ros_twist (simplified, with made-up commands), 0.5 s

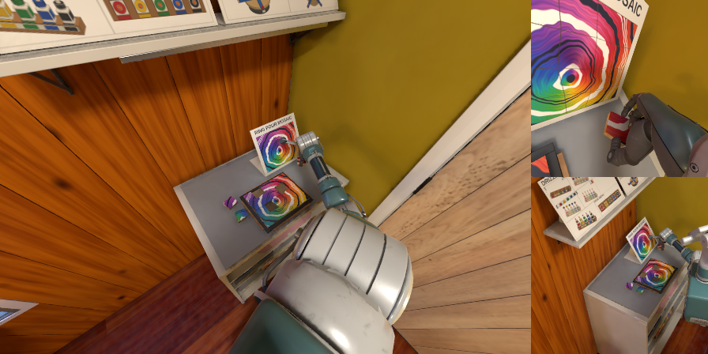R 343 -699 930, -3 -1 -100, 32 -95 0, 26, tips 16 18 107, 17 75 108, 6 44 64, -10 41 57, -21 41 52. Base. Head -53 49. Camera 98 -69 1557, 40 -52 -76, -80 -60 0

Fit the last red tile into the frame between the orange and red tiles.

twist: {linear: {x: 0.002, y: 0.090, z: 0.001}, angular: {x: -0.01, y: 0.05, z: 1.17}}
gripper: {position: 0.011}
thumb: {thumb_x: 0.000, thumb_y: 0.000, thumb_z: 0.000}
index: {index_x: 0.000, index_y: 0.000, index_z: 0.000}
middle: {middle_x: 0.000, middle_y: 0.000, middle_z: 0.000}
ring: {ring_x: 0.000, ring_y: 0.004, ring_z: -0.001}
little: {little_x: -0.001, little_y: 0.004, little_z: -0.003}
cmd_vel: {linear: {x: 0.000, y: 0.000}, angular: {z: 0.000}}
head: {pan: 0.00, tilt: 0.00}
